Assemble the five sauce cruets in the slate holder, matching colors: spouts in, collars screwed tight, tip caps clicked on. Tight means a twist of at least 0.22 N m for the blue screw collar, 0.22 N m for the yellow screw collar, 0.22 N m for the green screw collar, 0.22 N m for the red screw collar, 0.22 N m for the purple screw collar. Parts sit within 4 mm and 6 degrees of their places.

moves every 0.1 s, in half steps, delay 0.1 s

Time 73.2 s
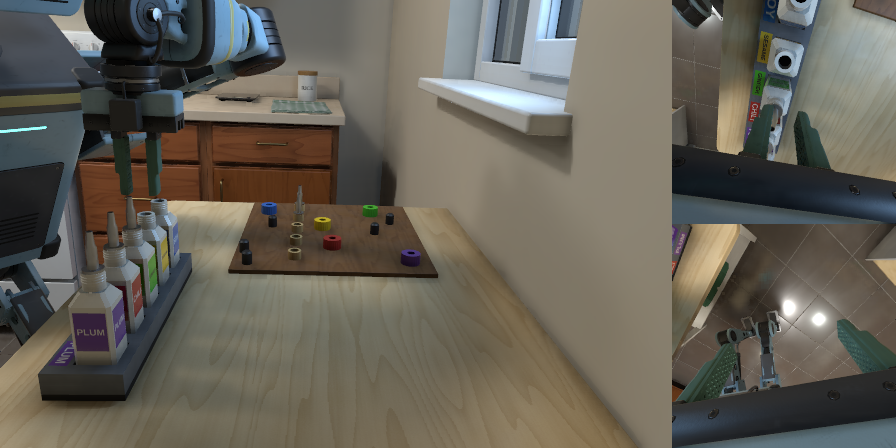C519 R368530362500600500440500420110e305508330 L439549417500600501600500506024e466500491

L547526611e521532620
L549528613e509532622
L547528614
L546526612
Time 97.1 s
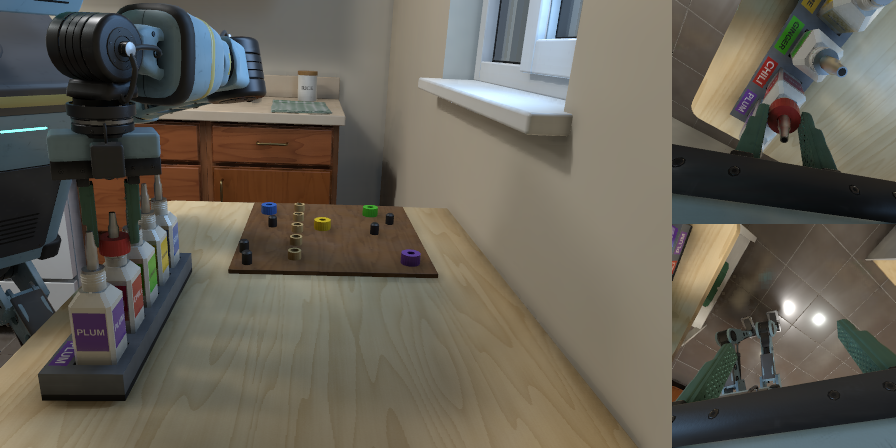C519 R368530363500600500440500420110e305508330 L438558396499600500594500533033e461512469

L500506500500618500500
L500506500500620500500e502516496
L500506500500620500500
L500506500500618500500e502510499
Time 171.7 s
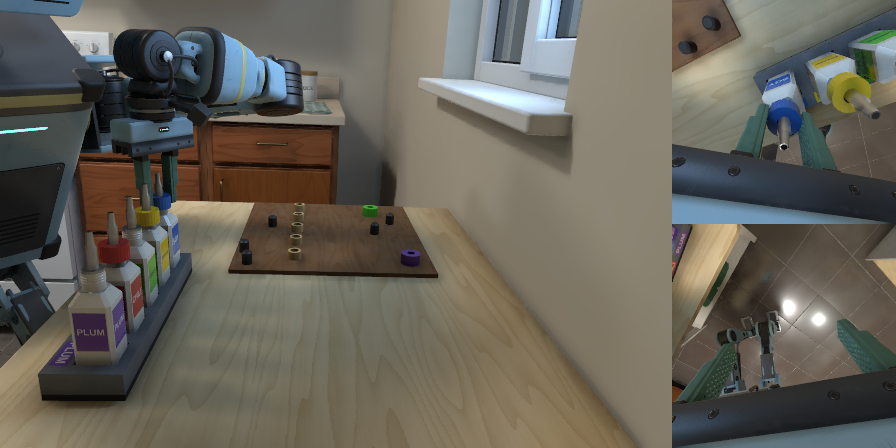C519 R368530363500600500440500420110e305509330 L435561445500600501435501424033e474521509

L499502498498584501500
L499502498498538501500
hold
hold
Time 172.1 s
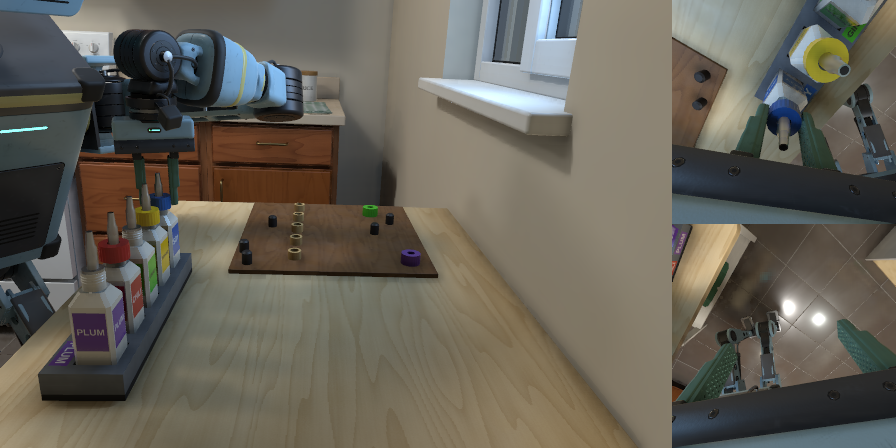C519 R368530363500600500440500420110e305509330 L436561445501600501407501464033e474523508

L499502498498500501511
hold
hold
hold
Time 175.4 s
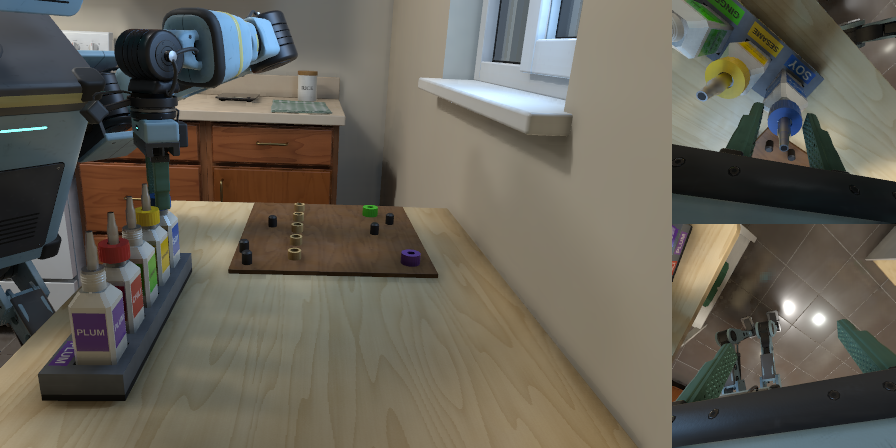C519 R368530363500600500440500420110e305509330 L436561445500600500452500588044e469500514

hold
hold
L500500500500512500500
L500500500500552500500e504508502
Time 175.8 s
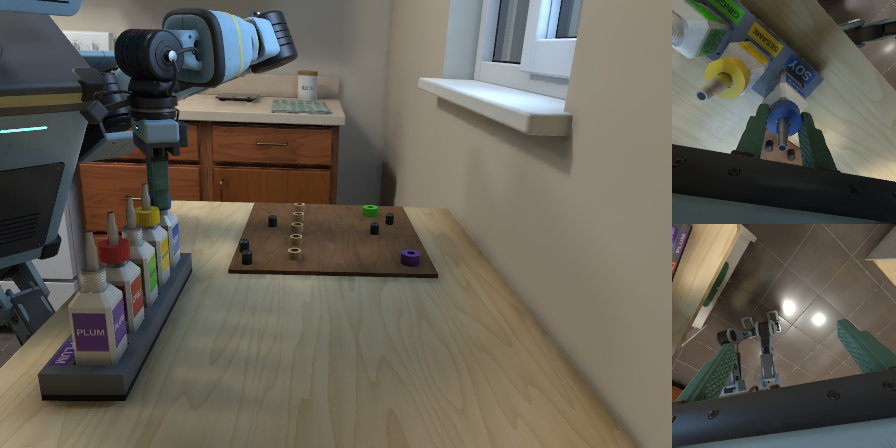C519 R368530363500600500440500420110e305509330 L436561445500600500452500588032e469500514

L500502500500594500500
L500502500500612500500e507520496
L500502500500616500500
L500502500500618500500
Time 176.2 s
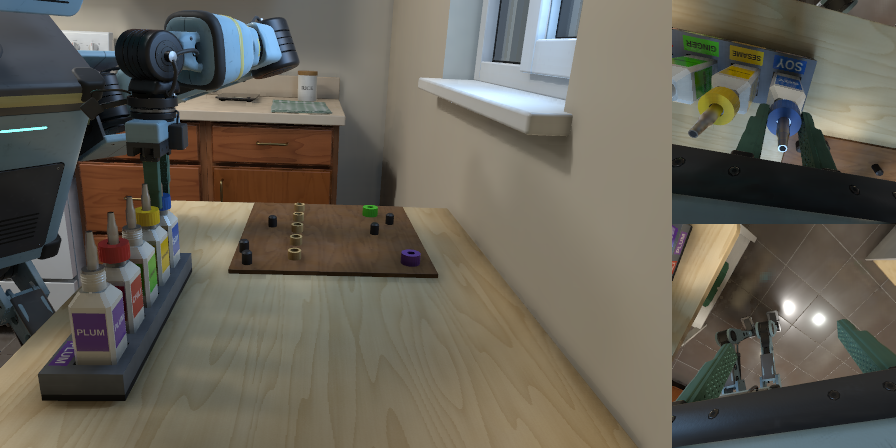C519 R368530363500600500440500420110e305509330 L436561445499600500498500600032e470503514

L500502500500618500500e507520496
L500502500500618500500
L500502500499618498500
L500502500499618498500e505520493
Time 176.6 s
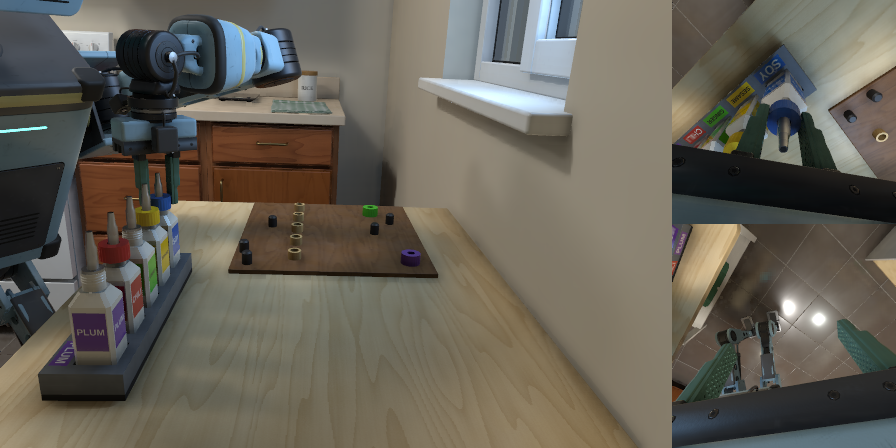C519 R368530363500600500440500420110e305509330 L435561445499600500576501565032e471508513

L500502497499616498500
L500502497499616498500e504516492
L500502497497618500500
L500502500497618500500
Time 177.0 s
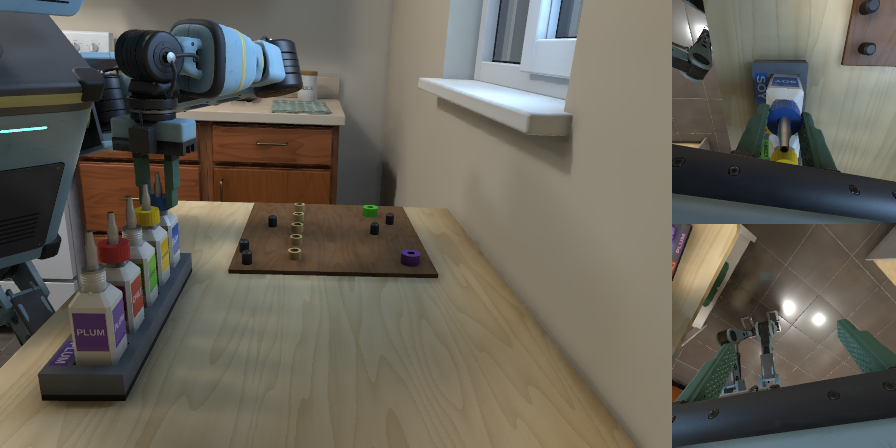C519 R368530363500600500440500420110e305509330 L435561445499600501596501472032e473512512

L499502498497618500500e503516497
L499502498497618500500
L499502498497618500500
L499502498497616500500e503518497
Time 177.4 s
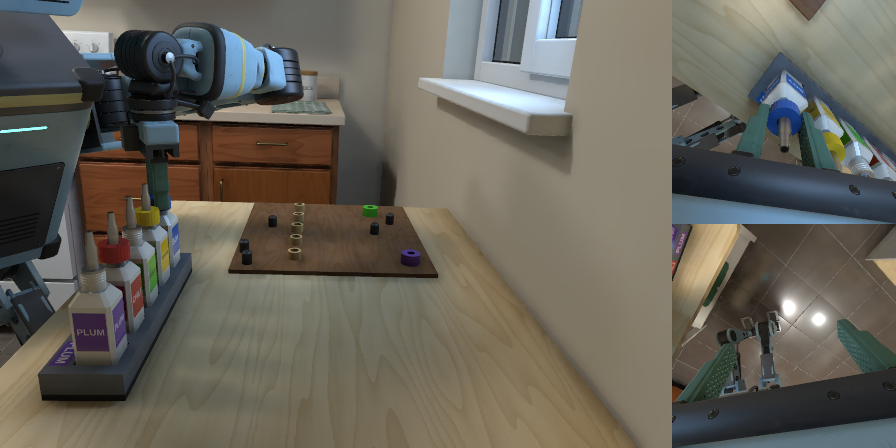C519 R368530363500600500440500420110e305509330 L435561445500600501539501408032e473516511

L499502498497616500500
L499502498498618501500
L499504498498618501500e503516500
L499504498497616503500
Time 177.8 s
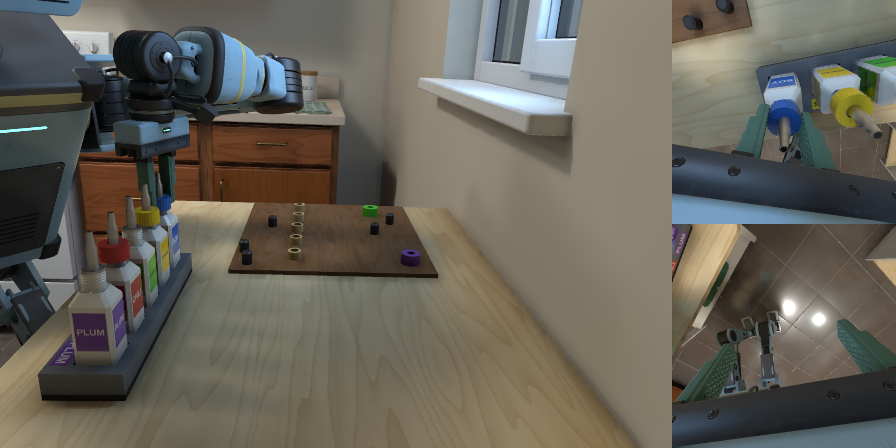C519 R368530363500600500440500420110e305509330 L436561445501600501454502411032e474521509

L500504500497604503500
L499502498497564503500
L498502501498526501500
L498502501500508500500
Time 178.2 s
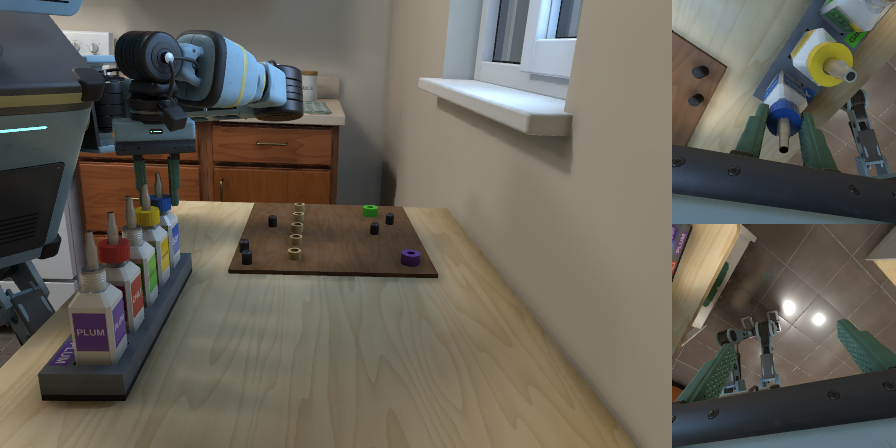C519 R368530363500600500440500420110e305509330 L436562445500600500408500460033e474524509

hold
L498502501501504502511
hold
L500502500500502500500
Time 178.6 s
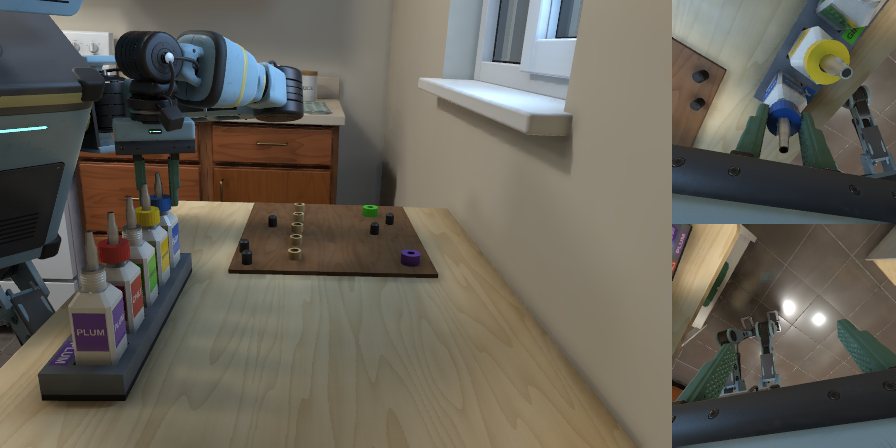C519 R368530363500600500440500420110e305509330 L436562445500600500407500462033e474524509

hold
L500500500
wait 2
L500478500
L501454502500498500500e497466500
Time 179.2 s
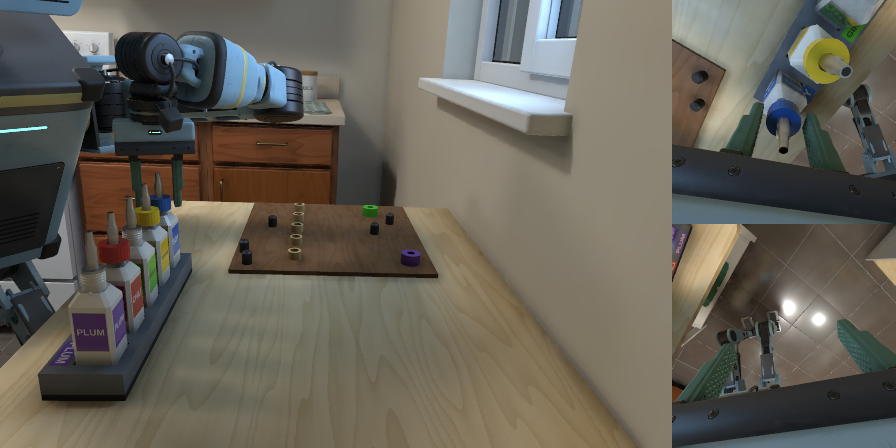C519 R368530363500600500440500420110e305509330 L435562445500600500407500464044e474524509

L510424502500488500500e489434509
L525412505500474500500e487432519
L561442514500456500500e492466540
L596490522500442500508e499506558
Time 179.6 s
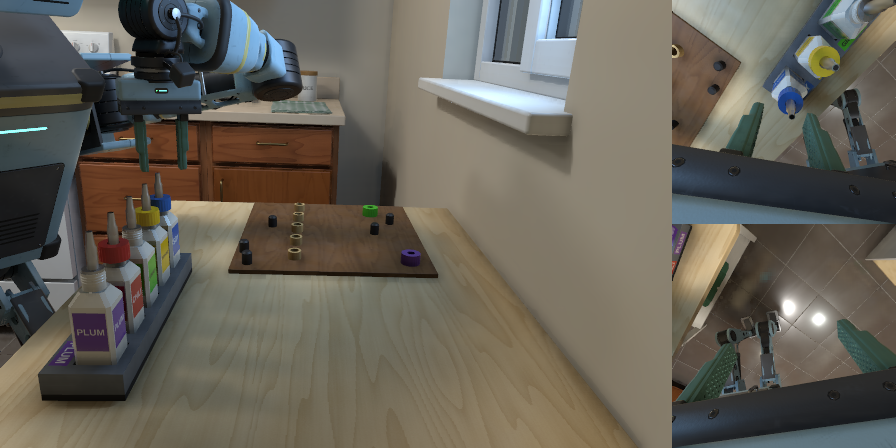C519 R367530363500600500440500420110e305509330 L440546446500600500413500451044e473513511

L613524527501438502500e500524560
L613540527501438502500e499530552
L610544526502438499500e498530545
L610546526500438497500e496522539
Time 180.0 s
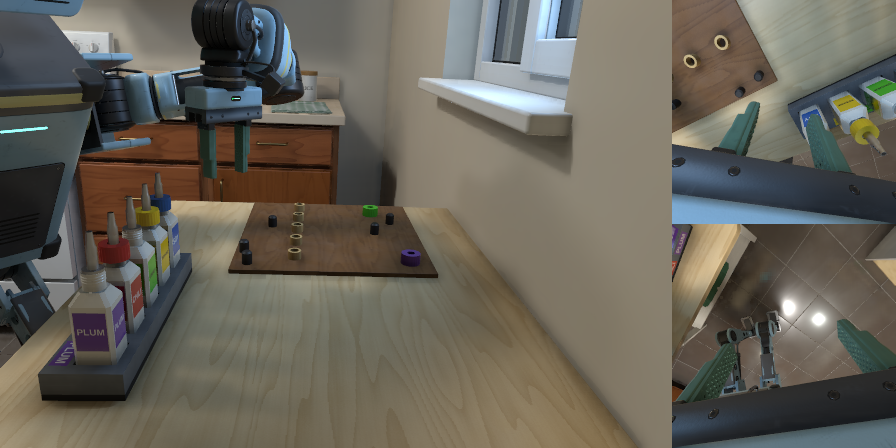C519 R368530363500600500440500420110e305509330 L463551451499600500444500417052e472516523

L613546527500436497500
L613546527502436499500
L611546525502438499500
L611546525500438497500
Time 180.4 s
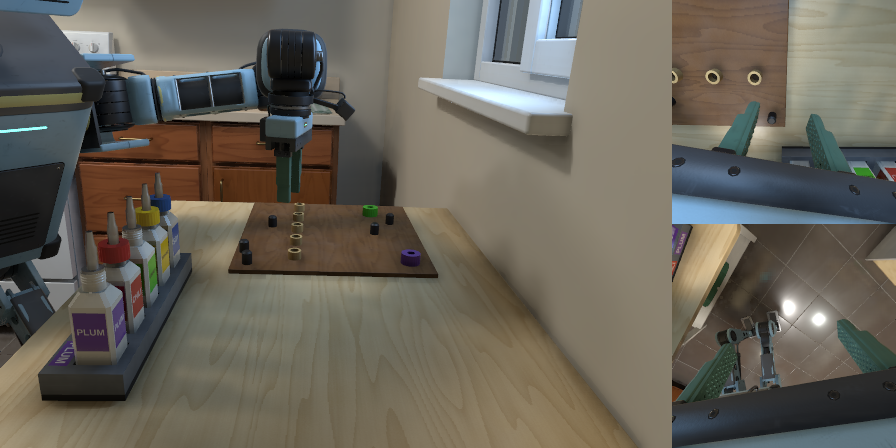C519 R368530363500600500440500420110e305509330 L487560457499600501489501401052e472521530

L611546525500436497500
L611544525500436497500e506514482
L611546525500438497500e507510474
L611544525500438497500e508508462
